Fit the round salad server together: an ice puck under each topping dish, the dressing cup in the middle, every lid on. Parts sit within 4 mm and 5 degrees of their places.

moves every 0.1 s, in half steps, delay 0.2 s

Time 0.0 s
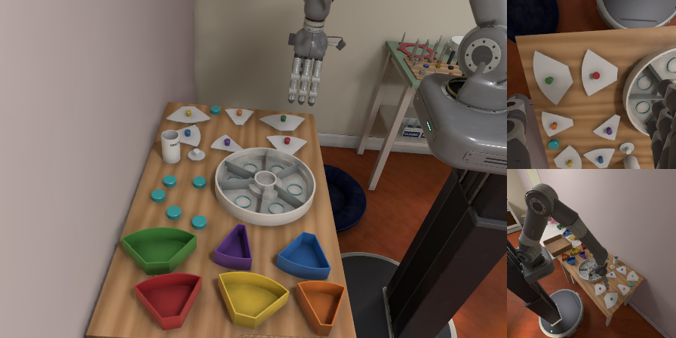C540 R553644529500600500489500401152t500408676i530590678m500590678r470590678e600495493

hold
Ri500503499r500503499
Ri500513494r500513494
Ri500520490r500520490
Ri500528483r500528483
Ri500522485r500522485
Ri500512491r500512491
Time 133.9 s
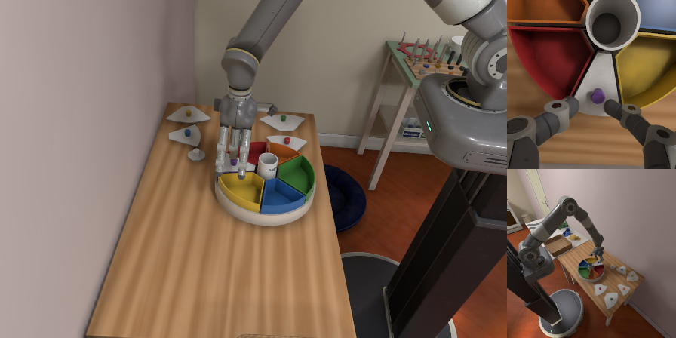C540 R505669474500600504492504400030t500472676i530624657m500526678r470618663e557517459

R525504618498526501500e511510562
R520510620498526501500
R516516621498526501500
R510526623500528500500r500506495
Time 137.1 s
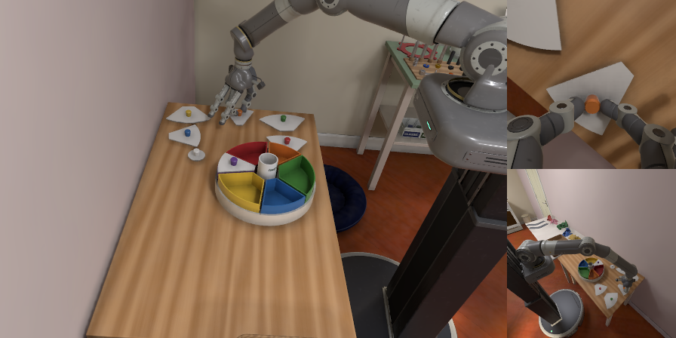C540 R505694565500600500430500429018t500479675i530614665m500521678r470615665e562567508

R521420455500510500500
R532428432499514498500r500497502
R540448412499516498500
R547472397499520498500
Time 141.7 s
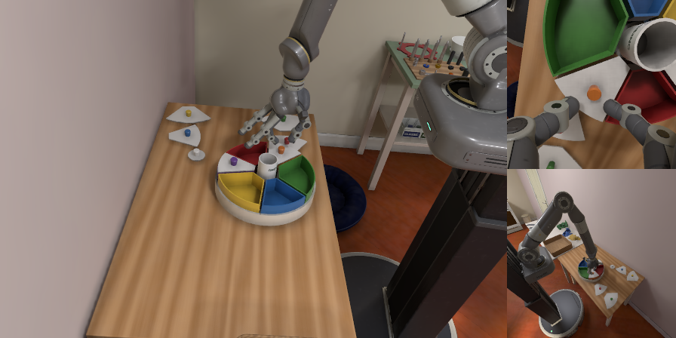C540 R540670491500600500404500472029t500473676i530620661m500525678r470625657e567508468

R523524600500504500500i500503497
R525546604i500503497
R524566595500502500500i500506494
R519574580500502500500i500507494
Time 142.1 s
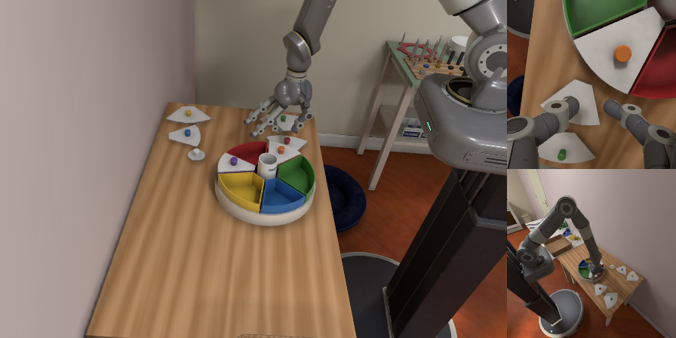C540 R545673511500600500403500474030t500472676i530618663m500526678r470625657e569511480

R513556551
R506532523i500504497
R501512508i500503497
hold
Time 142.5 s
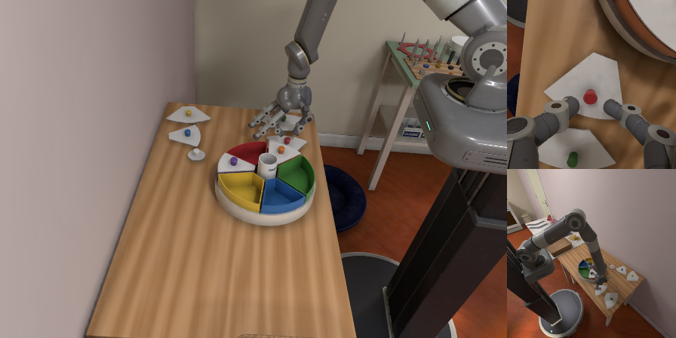C540 R548687526501600499403501475030t500472676i530623659m500526678r470625657e569525497

hold
hold
hold
hold
R502508499500502500500
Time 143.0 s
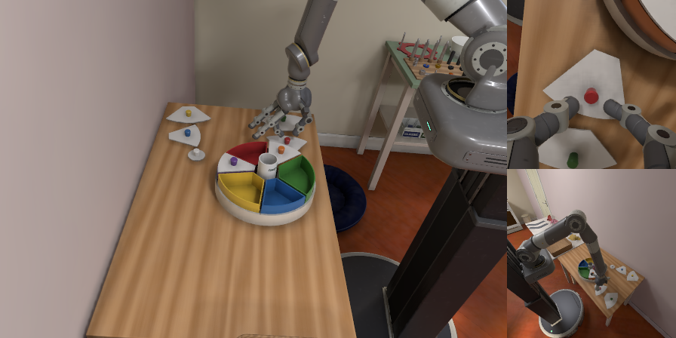C540 R548688526501600500403501475030t500472676i530625657m500526678r470625657e569526498

R502516499t500504500m500496500
R500524500t500505500m500495500
R500526500501500502500t500505500m500495500
R500520500t500505500m500495500
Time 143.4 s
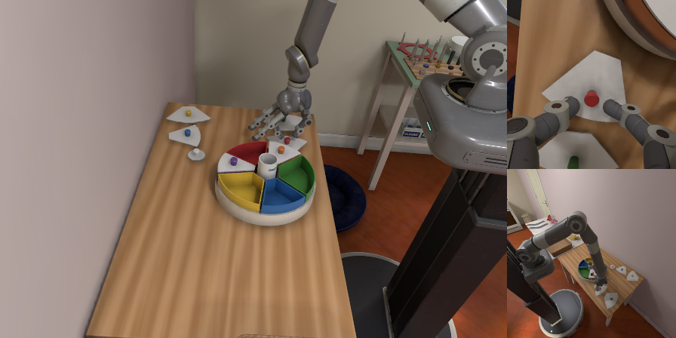C540 R549690526501600500403501476029t500473676i530625657m500525678r470625657e568528498

R502512499t500505500m500495500
R500506500t500500501m500499500
Rt500502499i500498502m500496498r500498502
Ri500493506m500495498r500493506
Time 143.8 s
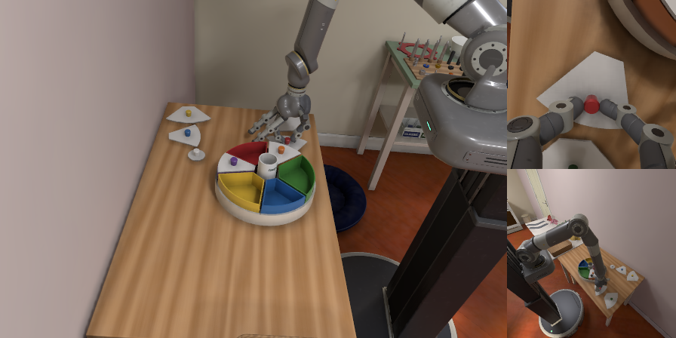C540 R549694526500600500403500476018t500479676i530625657m500520678r470625657e568531501

Rt500504498m500494498
Rt500504499i500492506r500492506
R500494500i500492506r500493506
R499480498i500492505r500493505
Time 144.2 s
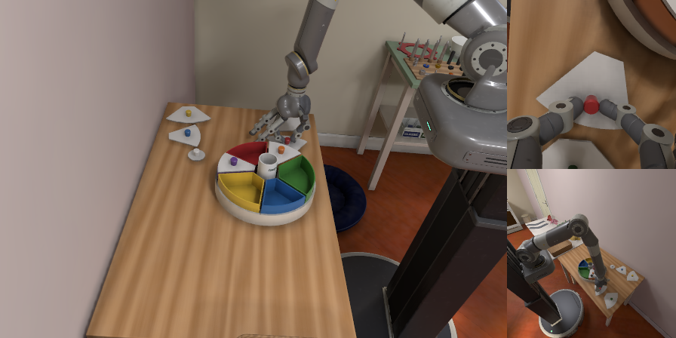C540 R549694526500600500403500476018t500478676i530620661m500519678r470620661e568531501

R499448498i500493505e506458475
R494420494500496500500r500501499
R476404474500488500500
R460404452499480498500
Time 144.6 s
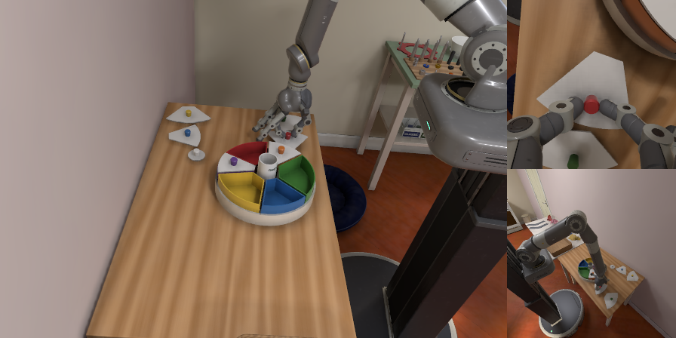C540 R549689526500600500403500476018t500478676i530611667m500519678r470609669e568527498

R440426430499472498500
R425456411499464498500
R418482408499460498500
R418496408499460498500
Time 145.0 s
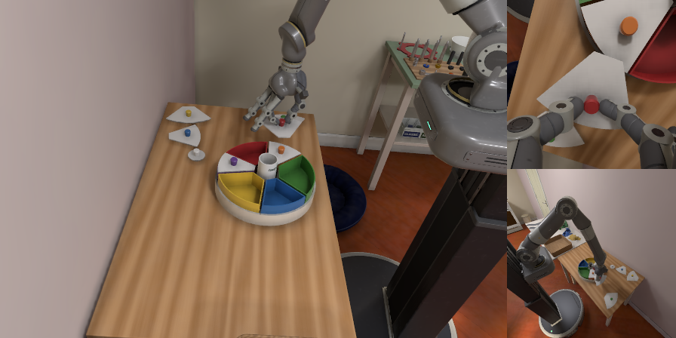C540 R538668514499600500409500458018t500478676i530609669m500519678r470612667e571512484

R427512415500462500500
R437526426500468500500
R458530451500480500500
R479526475501490502500
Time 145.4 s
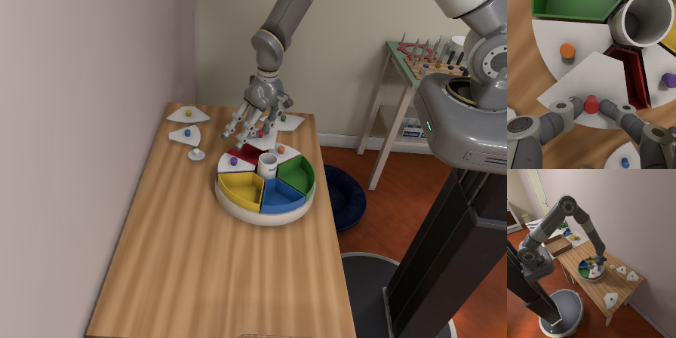C540 R521669494500600500425501433018t500478676i530609669m500519678r470612667e564512471

R493514492499496503500
hold
hold
R500500500500500500500
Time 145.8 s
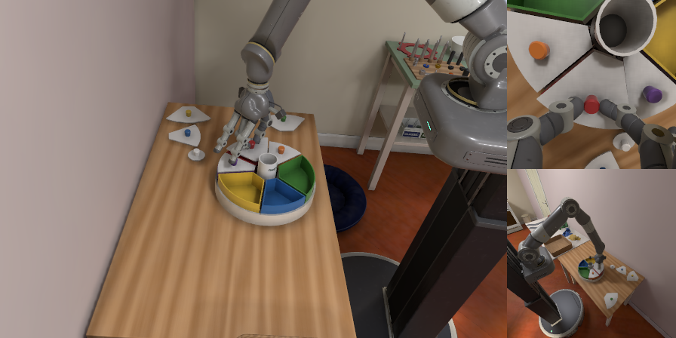C540 R516673489500600500431500428018t500478676i530609669m500519678r470612667e559517467

hold
R500506500
R501512502499502498500
R500514500
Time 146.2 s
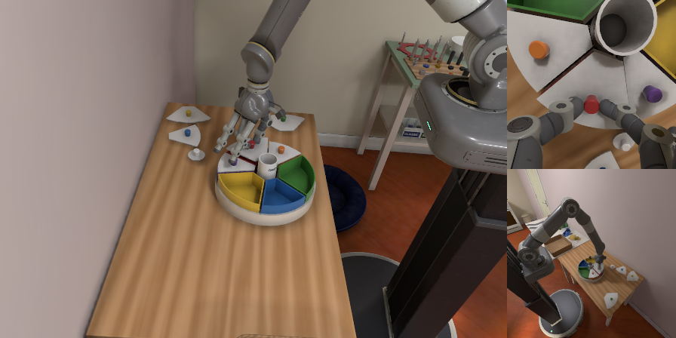C540 R516673489500600500431500428018t500478676i530609669m500519678r470612667e559518468

R500514500t500503499i500499500m500496499r500502498
R500510500t500501500i500499500m500499500r500501499
R500506500t500499500i500501500m500501500r500501500
Rt500498500i500501500m500502500
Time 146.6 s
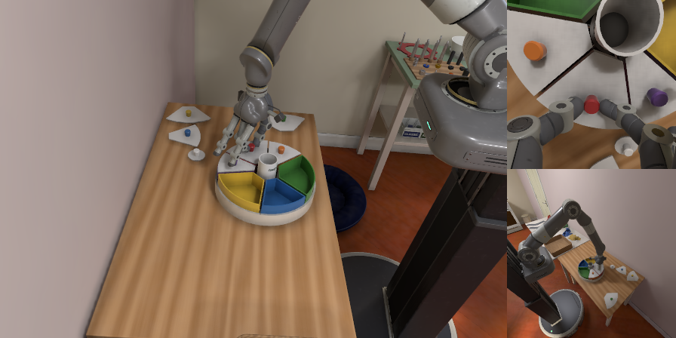C540 R516677489501600500430501429018t500478676i530608669m500520678r470611668e558520468

Rt500497500m500502500
Rr500501499
Ri500503498r500502499
Ri500509493r500508494
Ri500512491r500510492
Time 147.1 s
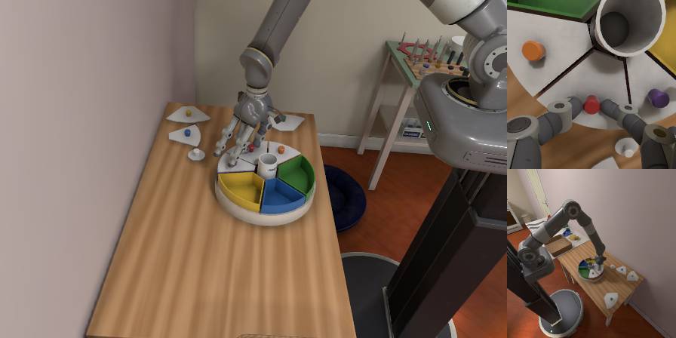C540 R516677489501600500430501429022t500476676i530609669m500522678r470612668e557521468

Ri500511491r500509493
Ri500508494r500506495
Ri500505496m500501500r500503497
Rr500502498
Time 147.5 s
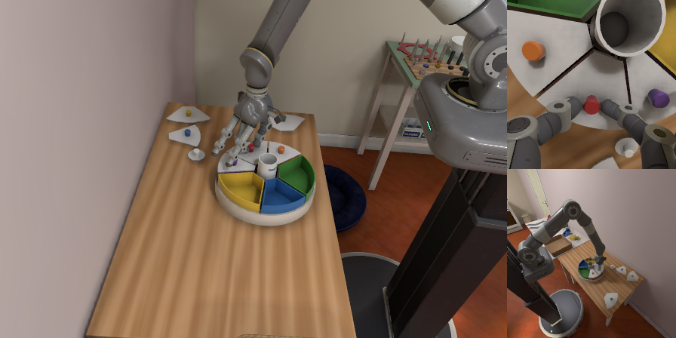C540 R516677489501600500430501429023t500475676i530619661m500522678r470621660e557521468

Ri500501499
R500498500r500504496
R500488500
R500476500t500497500m500503500e508484487
R502468499r500504496
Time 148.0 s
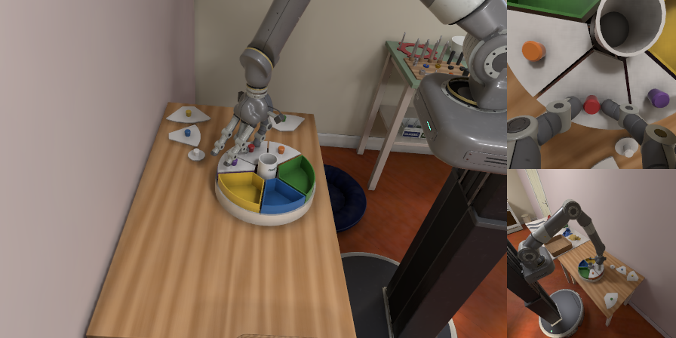C540 R516677489501600500430501429024t500475676i530624657m500523678r470622660e557520468

R503466501
R502478506
R505494513500504500500
R515502537500510500500
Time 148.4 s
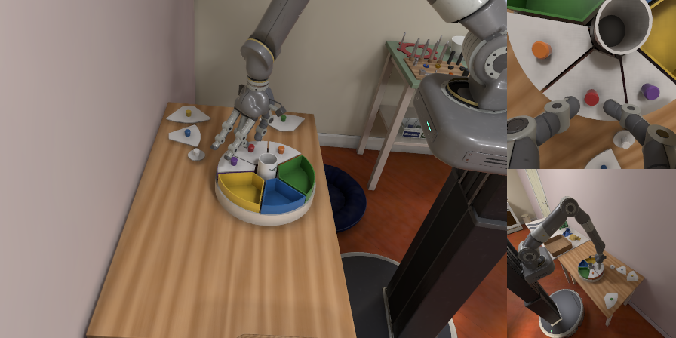C540 R516670489501600500430500429029t500473676i530625657m500526678r470622659e560516466

R527504567500516500500
R538508593500524500500
R546514609500528500500
R547526613500528500500
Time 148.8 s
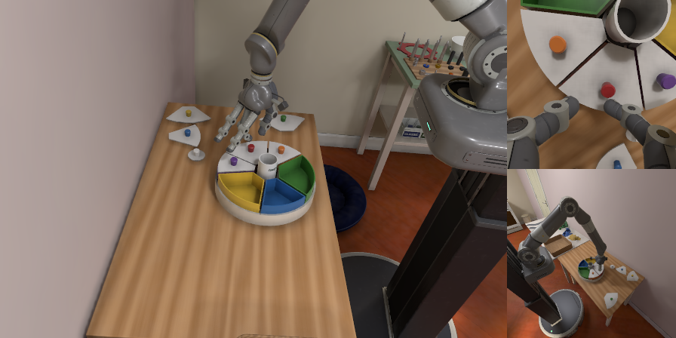C540 R520670497501600500425501434030t500472676i530625657m500526678r470622659e562516471

R549534612500528500500
R547540613500530500500
R547544613501530502500
R549542612503528501500e514550567
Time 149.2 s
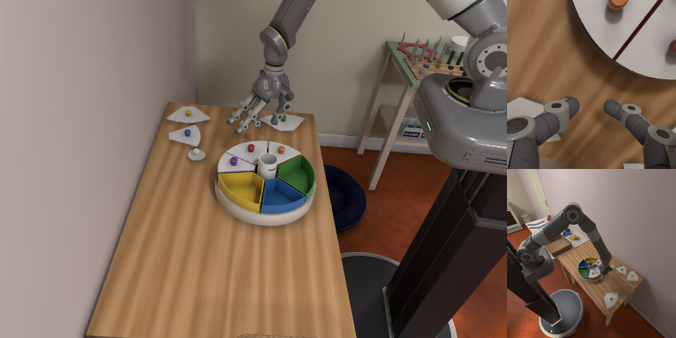C540 R529674519501600500414501449030t500472676i530625657m500526678r470622659e565521487

R549538612502528499500e516550560
R543530602501526502500e521546556
R537520589501524502500e522536547
R524510559503516501500
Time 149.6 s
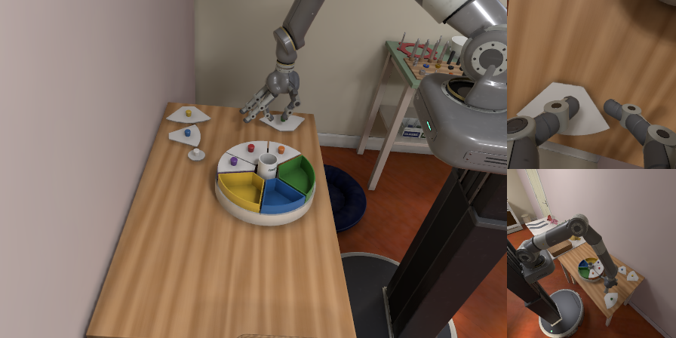C540 R541685547501600500404501473030t500472676i530625657m500526678r470622659e569532503

R514504529502508499500
R503500509
R501500502
hold
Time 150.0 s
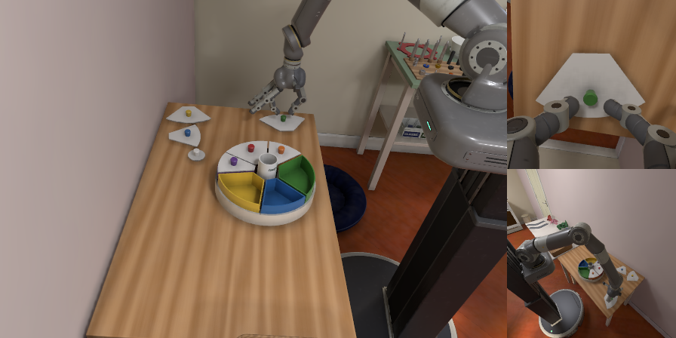C540 R546688561500600500401500485030t500472676i530625657m500526678r470622659e572538510

hold
R499508498
R499516498501500502500t500505500m500495500r500503497
R500524500t500506500
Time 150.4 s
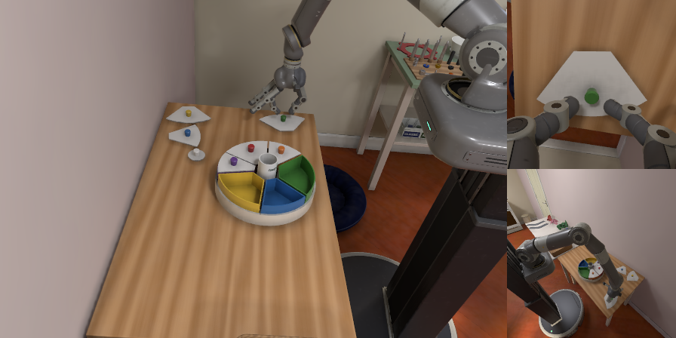C540 R547688562501600500401501486030t500472676i530625657m500526678r470622659e572538510

R500524500m500494500
R499520498t500506500m500494500
R500514500t500506500m500494500
R500506500t500502499m500498499
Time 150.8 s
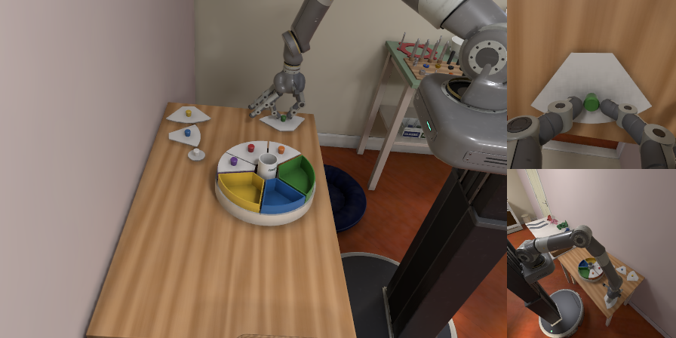C540 R547693561500600500401500486020t500477676i530625657m500521678r470621660e572542512

Rt500503498i500496504m500494497r500501499
Ri500493506r500498501
Rt500503499i500493506r500497503
Ri500494505r500498502
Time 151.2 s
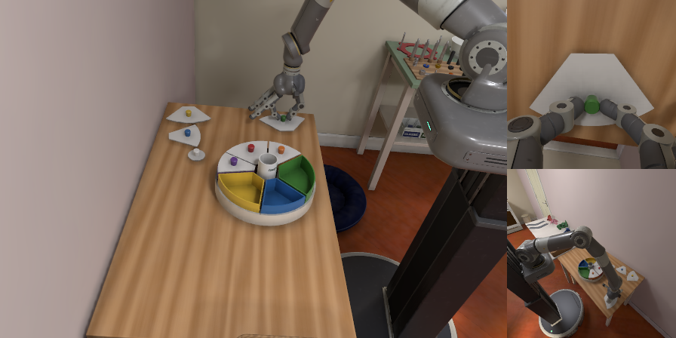C540 R547694562500600500401500486018t500479676i530624657m500520678r470621660e572543512

R500500500i500495504
R500494500i500496503r500499501
R499480498
R499464498
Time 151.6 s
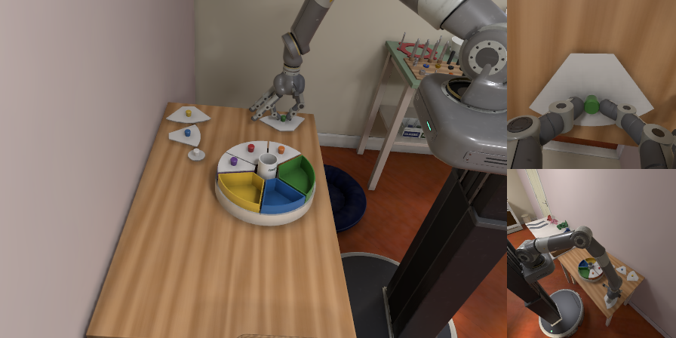C540 R547694562500600500401500486018t500479676i530616665m500520678r470616664e572543512

R500444494500502500500i500498501m500495499
R501426485500508500500
R503416459500522500500i500497502
R507412432499536498500i500496502
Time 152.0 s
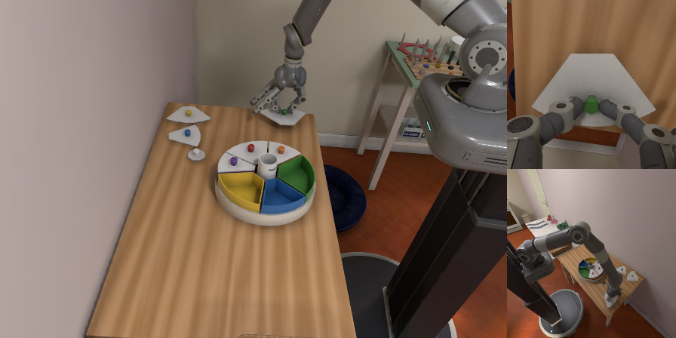C540 R547686561500600500401500486018t500478676i530613666m500520678r470616665e573536510

R505418410499548498500e491418410
R506430394497556499500e490424402
R508450387497560499500
R509466389499560498500
